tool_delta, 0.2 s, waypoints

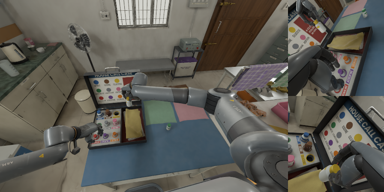R -108 534 499, -1 100 0, -72 0 70, 19, tips 17 28 123, 25 64 124, 6 63 124, -14 43 57. L -274 605 258, 1 100 -1, -52 -1 -85, 31, tips 17 -23 124, 26 -70 124, 6 -71 124, -13 -40 66. Base. Head -11 46. Camera 755, 0 72 70, 100 0 0

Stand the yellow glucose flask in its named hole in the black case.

R528526521500500502485t502515496i500493498m500493497r500500500 L500500500500500500499t500501500i500500500r500500500 B500500500
